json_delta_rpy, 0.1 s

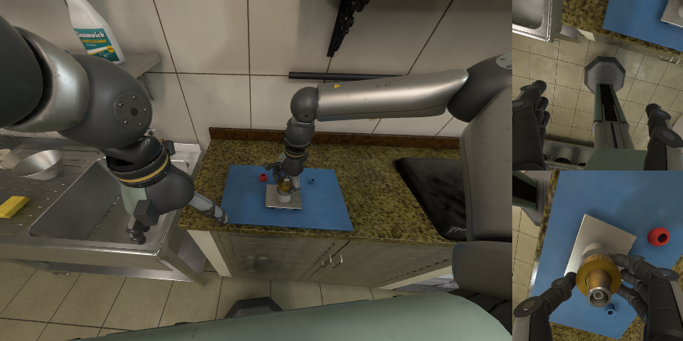R 507 -157 114, 0 3 -100, 96 30 1, 55, tips 0 -35 145, 23 29 146, 0 38 147, -23 30 146. L 292 114 302, 0 0 -100, 0 -100 0, 126, tips 0 76 145, 23 -74 147, 0 -74 147, -23 -74 147. Base. Camera 133 -8 610, 67 -7 -74, -10 -99 0

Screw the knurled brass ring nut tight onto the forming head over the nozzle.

{"right": {"rotation": {"roll": 0.0, "pitch": 0.1, "yaw": 10.8}, "grip": 0.48, "thumb": {"thumb_x": 0.0, "thumb_y": -3.5, "thumb_z": 0.5}, "index": {"index_x": 0.0, "index_y": 3.7, "index_z": 0.0}, "middle": {"middle_x": 0.0, "middle_y": 3.1, "middle_z": 0.0}, "ring": {"ring_x": 0.0, "ring_y": 3.7, "ring_z": 0.0}}, "left": {"position": {"x": 0.4, "y": -0.1, "z": -0.1}}}
